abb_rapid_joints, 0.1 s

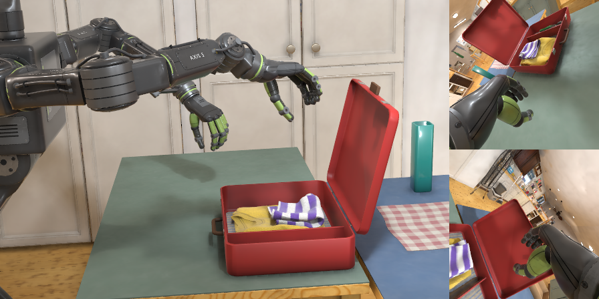R joints 98 41 -93 89 61 -39 24, 659 -134 327, 45 1 -89, 73 57 38, 50, tips 15 15 125, 21 79 126, 4 79 126, -12 80 121, -28 82 109. L joints 104 71 -123 115 78 -30 7, 457 256 145, 8 -1 -100, -75 66 -6, 30, tips 15 -24 124, 21 -69 125, 4 -70 125, -12 -70 122, -28 -72 109. Torso joints 419. Base. Camera 456 -1635 672, 2 96 -28, 100 -4 -5
T_ROB_R: MoveAbsJ [98.5,41.1,-93.4,89.2,61.3,-38.8,24.3], vmax, fine, tool0;
T_ROB_R: g_MoveTo 49.7;
T_ROB_R: Set_thumb [14.7,14.6,124.9];
T_ROB_R: Set_index [21.5,79.4,125.5];
T_ROB_R: Set_middle [3.9,79.2,125.6];
T_ROB_R: Set_ring [-12.2,79.8,121.2];
T_ROB_R: Set_little [-27.8,81.6,109.4];
T_ROB_L: MoveAbsJ [103.6,70.8,-122.6,115.2,78.1,-30.0,6.5], vmax, fine, tool0;
T_ROB_L: g_MoveTo 30.2;
T_ROB_L: Set_thumb [15.1,-24.2,124.2];
T_ROB_L: Set_index [20.9,-69.2,125.3];
T_ROB_L: Set_middle [3.8,-69.6,125.2];
T_ROB_L: Set_ring [-12.4,-69.9,121.6];
T_ROB_L: Set_little [-27.8,-71.7,109.3];
Set_torso [418.9];
Set_base [0.0,0.0,0.0];

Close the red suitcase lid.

T_ROB_R: MoveAbsJ [97.7,37.8,-91.3,87.2,53.1,-42.0,35.2], vmax, fine, tool0;
T_ROB_R: g_MoveTo 49.4;
T_ROB_R: Set_thumb [14.7,14.4,124.9];
T_ROB_R: Set_middle [3.9,79.3,125.6];
T_ROB_R: Set_ring [-12.1,79.7,121.1];
T_ROB_R: Set_little [-27.7,80.8,109.3];
T_ROB_L: g_MoveTo 30.5;
T_ROB_L: Set_thumb [15.1,-24.3,124.2];
T_ROB_L: Set_index [20.8,-69.9,125.4];
T_ROB_L: Set_middle [3.8,-69.9,125.7];
T_ROB_L: Set_ring [-12.0,-69.5,121.2];
T_ROB_L: Set_little [-27.0,-72.1,108.9];
Set_base [-0.2,0.0,0.0];
